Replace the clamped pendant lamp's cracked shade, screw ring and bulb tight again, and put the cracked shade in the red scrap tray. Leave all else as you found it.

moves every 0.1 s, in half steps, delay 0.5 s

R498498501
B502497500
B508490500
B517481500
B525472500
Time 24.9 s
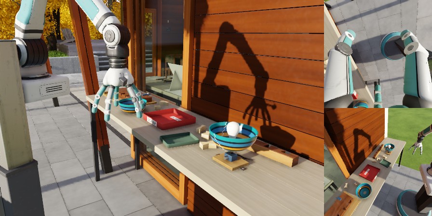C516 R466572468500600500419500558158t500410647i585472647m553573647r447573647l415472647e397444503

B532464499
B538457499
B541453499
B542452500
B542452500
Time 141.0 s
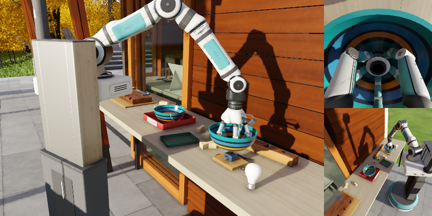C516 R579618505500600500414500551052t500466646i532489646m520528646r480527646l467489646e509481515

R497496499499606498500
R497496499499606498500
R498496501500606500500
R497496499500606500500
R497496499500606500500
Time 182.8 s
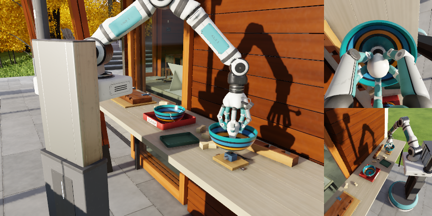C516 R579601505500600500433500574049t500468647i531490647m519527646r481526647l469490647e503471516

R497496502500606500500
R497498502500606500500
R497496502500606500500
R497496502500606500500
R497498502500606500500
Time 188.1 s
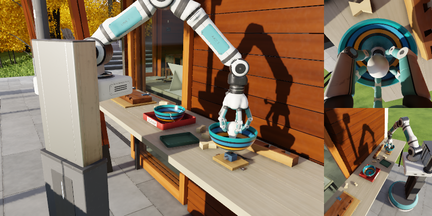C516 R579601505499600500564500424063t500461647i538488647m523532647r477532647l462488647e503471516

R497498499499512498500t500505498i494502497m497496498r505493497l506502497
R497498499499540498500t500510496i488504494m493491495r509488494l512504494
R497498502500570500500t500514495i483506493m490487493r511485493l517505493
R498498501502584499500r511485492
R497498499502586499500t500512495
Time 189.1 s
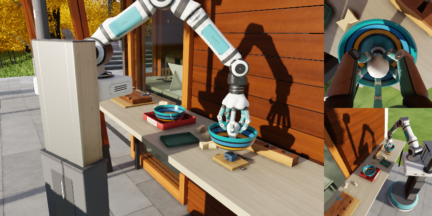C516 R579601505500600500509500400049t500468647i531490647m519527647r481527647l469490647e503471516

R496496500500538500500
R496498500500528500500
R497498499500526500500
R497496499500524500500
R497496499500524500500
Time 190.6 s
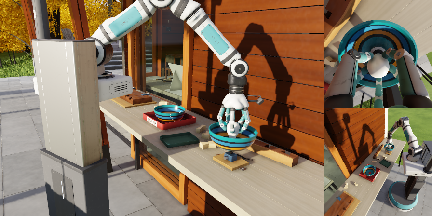C516 R579602505500600500411500455049t500468647i530486647m523524646r484529647l469494646e503471516

R496498500499500498500t500506498i493505497m494495497r504491497l509500497
R496498500499496498500t500500499i499500500m499500500r500499500l501500500
Rt500499500i501500500m500501500r500501500l499500500
R497498502500496500500m500501500r500501500
Rt500499500i501500500m500501500r499501500
R496494500m500501500l499500500
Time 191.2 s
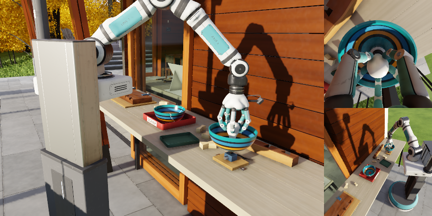C516 R579602505500600500416501446050t500468647i530489647m520526646r481527647l468491647e503471516

R497478499t500495500i504499500m503504500r497504500l496498500
R497458499t500493500i508498499m505507500r495506500l493497500
R497430499t500491500i511498499m506509500r494507499l491496500
R494406501t500490500i511498500m506509500r494508500l490496500
R474386503t500489500i511497500m506509500r493508500l489496500
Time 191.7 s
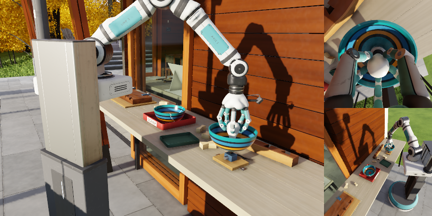C516 R579601505501600500417501444054t500465647i533488647m521528647r480529647l467491647e503471516

R450384506t500489500i510497500m506510500r493509500l489496500
R429412509t500489500i511497500m506510500r493509500l489496500
R416448511t500489500i511497500m507510500r493509500l489496500
R430476510t500489500i511496500m507509500r493509500l489496500
R453490506t500491500i509497500m505507500r494508500l491497500
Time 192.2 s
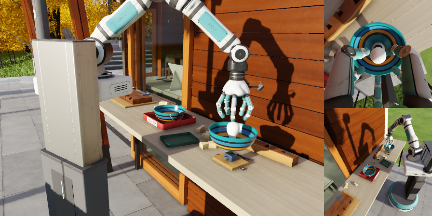C516 R577582506501600500417501444081t500451647i546485647m529539647r472539647l454486647e493460517

R476500502r497505499l495498499
R491500501
hold
Rl499500500
hold
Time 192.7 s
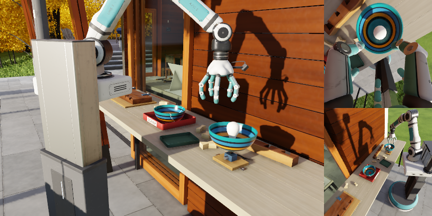C516 R560568508501600500417501444115t500434647i562480647m539553647r462552647l438480647e476448520

hold
hold
R500500500
hold
hold
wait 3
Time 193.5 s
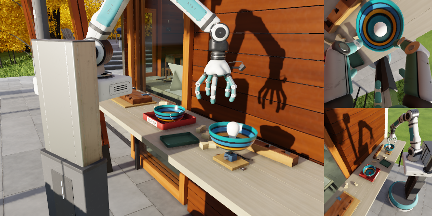C516 R559569508501600500417501444120t500432647i564479647m540555647r460555646l435479647e476448520

hold
hold
hold
hold
hold
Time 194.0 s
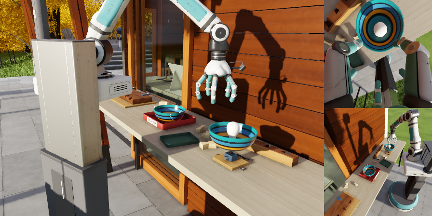C516 R559569508501600500417501444120t500432647i564479647m540555647r460555646l435479647e476448520

hold
hold
hold
hold
hold
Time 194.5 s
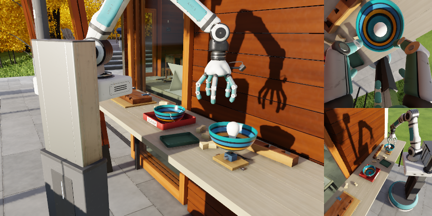C516 R559569508501600500417501444120t500432647i564479647m540555647r460555646l435479647e476448520

done
